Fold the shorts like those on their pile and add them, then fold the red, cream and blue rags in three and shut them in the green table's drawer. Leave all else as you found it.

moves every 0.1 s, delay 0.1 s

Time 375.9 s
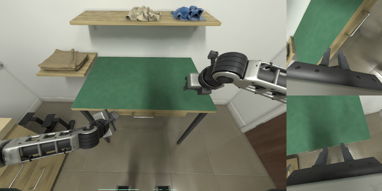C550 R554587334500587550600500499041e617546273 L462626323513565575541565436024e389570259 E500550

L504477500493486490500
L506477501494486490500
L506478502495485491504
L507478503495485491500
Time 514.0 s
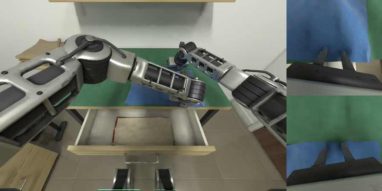C550 R547606394494585553599500511043e579555300 L545605332511585551598500478043e471532303 E500550

R500505500 L500505500
R500505500 L500505500e498508500
R500499500 L500500500e501500500
hold
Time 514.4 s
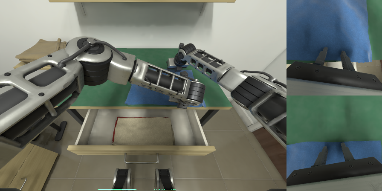C550 R547607395494585553599500511043e579556300 L545606333512585552598500478043e471534304 E500550

L500500500500500500500
L500500500
hold
hold
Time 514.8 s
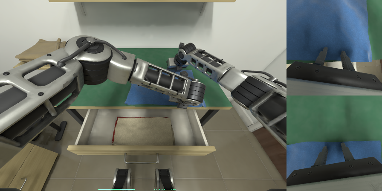C550 R547606394494585553599500511043e579555299 L545606332512585552598500478043e471533303 E500550

hold
R500502500 L500502500
R500503500
R500504500 L500503500
R500505500500500500495 L500504500500500500495
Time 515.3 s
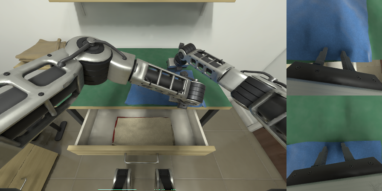C550 R547607394494585553599500511043e579555300 L545606332512585552598500478043e471533304 E500550

R500506500
R501506500
hold
R501506500499500500494 L500503500499500500495
hold
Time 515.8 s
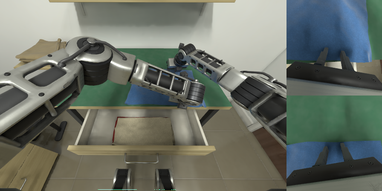C550 R547607395494584553599500511039e579556300 L545606333512584552598500478040e471533304 E500550

R501505500
hold
R501505500499500500495 L500504500500500500494
hold
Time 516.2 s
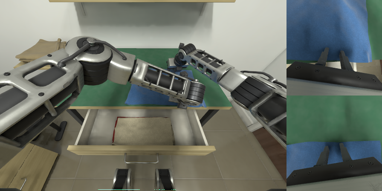C550 R547607395494584553599500511030e579556300 L545606333512584552598500478031e471533304 E500550

L500503500
hold
R500505500499500500494 L500503500499500500494
hold
L500504500
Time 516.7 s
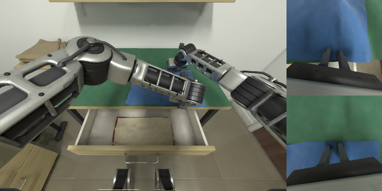C550 R547607395494585553599500511025e579556300 L545606333512584553598500478025e471533304 E500550

hold
R500506500500500500495 L500503500499500501495
hold
R500505500
L500504500
